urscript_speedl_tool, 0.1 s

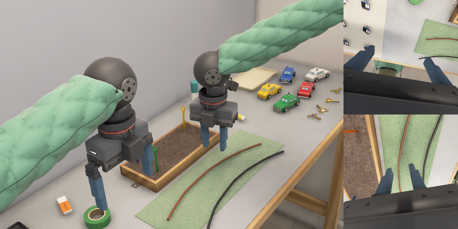R 70 591 870, 1 100 0, 89 -1 -45, 36. L -119 483 591, 0 100 0, 64 0 77, 110. Camera 670, -3 50 87, 100 7 0

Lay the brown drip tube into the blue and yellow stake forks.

speedl(in_tool([-0.063, -0.020, 0.135, 0.00, -0.06, 0.71]), a=5) # right
rq_move(172) # right
speedl(in_tool([0.002, 0.011, 0.002, 0.02, -0.01, 0.00]), a=5) # left
rq_move(0) # left
